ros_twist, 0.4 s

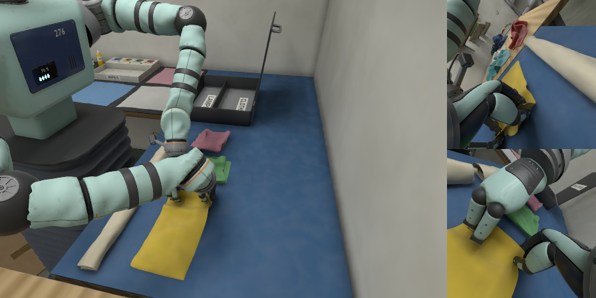R 494 -64 12, 4 -3 -100, 0 100 -3, 0, tips 14 37 102, 18 47 104, 3 49 104. L 410 -71 12, 11 -2 -99, -20 98 -5, 0, tips 13 -35 103, 17 -46 104, 4 -47 104. Base. Camera 662 -528 527, -21 79 -58, 97 25 0

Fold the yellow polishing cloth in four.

right_twist: {linear: {x: 0.001, y: -0.006, z: 0.008}, angular: {x: 0.00, y: 0.00, z: 0.00}}
right_gripper: {position: 0.000}
right_thumb: {thumb_x: 0.000, thumb_y: 0.005, thumb_z: -0.002}
right_index: {index_x: -0.001, index_y: -0.003, index_z: -0.001}
right_middle: {middle_x: 0.000, middle_y: -0.003, middle_z: -0.002}
left_twist: {linear: {x: 0.000, y: -0.004, z: 0.008}, angular: {x: 0.00, y: -0.01, z: -0.01}}
left_gripper: {position: 0.000}
left_thumb: {thumb_x: 0.000, thumb_y: -0.006, thumb_z: -0.001}
left_index: {index_x: -0.001, index_y: 0.005, index_z: -0.002}
left_middle: {middle_x: 0.000, middle_y: 0.004, middle_z: -0.001}
cmd_vel: {linear: {x: 0.000, y: 0.000}, angular: {z: 0.000}}
